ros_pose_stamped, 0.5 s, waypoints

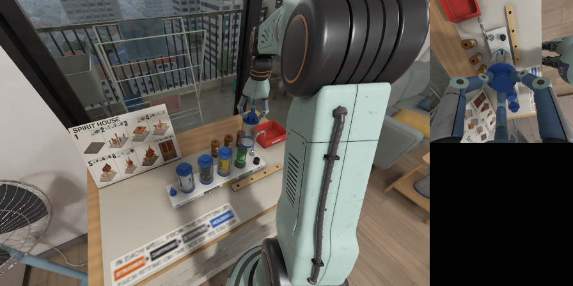R 386 -288 349, 0 -1 -100, -58 82 0, 32, tips 0 -23 146, 21 12 146, -21 12 146. Base. Camera 35 161 749, 56 -43 -71, -61 -79 0
pose: {position: {x: 0.3856, y: -0.2877, z: 0.3491}, orientation: {x: 0.302, y: -0.953, z: 0.003, w: 0.001}}
gripper: {position: 0.0322}
thumb: {thumb_x: 0.0000, thumb_y: -0.0234, thumb_z: 0.1460}
index: {index_x: 0.0209, index_y: 0.0122, index_z: 0.1463}
middle: {middle_x: -0.0214, middle_y: 0.0123, middle_z: 0.1458}
base: {forward: 0.0000, left: 0.0000, turn_left: 0.000}

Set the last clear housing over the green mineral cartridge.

pose: {position: {x: 0.3920, y: -0.2756, z: 0.3426}, orientation: {x: 0.370, y: -0.929, z: 0.000, w: -0.002}}
gripper: {position: 0.0175}
thumb: {thumb_x: 0.0000, thumb_y: -0.0027, thumb_z: 0.1364}
index: {index_x: -0.0044, index_y: -0.0028, index_z: 0.1309}
middle: {middle_x: 0.0039, middle_y: -0.0016, middle_z: 0.1314}
base: {forward: -0.0001, left: -0.0001, turn_left: 0.000}
